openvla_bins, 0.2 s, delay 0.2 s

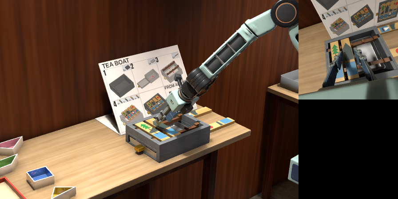R 58 73 1892, -39 50 77, 80 -24 55, 43. Base. Camera 943, 1 -91 -40

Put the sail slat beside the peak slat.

138 119 144 129 153 139 89 128 128 128
